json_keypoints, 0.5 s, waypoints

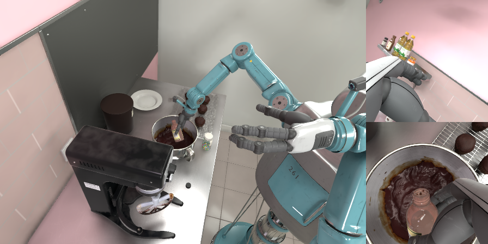R 305 -549 184, 60 39 -69, -41 -59 -69, 40, tips 16 17 124, 21 72 126, 4 73 126. L 436 -57 777, 45 -86 -23, -89 -42 -17, 96, tips 15 12 123, 21 -106 124, 4 -106 125. Camera 715 150 1076, -37 -60 -71, -89 46 8
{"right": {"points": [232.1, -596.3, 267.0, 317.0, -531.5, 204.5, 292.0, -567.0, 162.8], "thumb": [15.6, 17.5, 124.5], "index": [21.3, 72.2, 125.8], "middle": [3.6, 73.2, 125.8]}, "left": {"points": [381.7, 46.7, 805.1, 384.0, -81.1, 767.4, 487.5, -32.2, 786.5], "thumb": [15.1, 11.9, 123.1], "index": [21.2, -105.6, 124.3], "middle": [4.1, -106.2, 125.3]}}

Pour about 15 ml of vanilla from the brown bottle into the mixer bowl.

{"right": {"points": [251.1, -581.4, 289.7, 330.3, -534.6, 209.4, 317.7, -572.7, 187.7], "thumb": [17.1, 40.4, 119.4], "index": [20.2, 57.8, 122.2], "middle": [4.3, 64.9, 123.3]}, "left": {"points": [381.4, 46.9, 805.1, 383.8, -80.9, 767.5, 487.2, -32.0, 786.7]}}
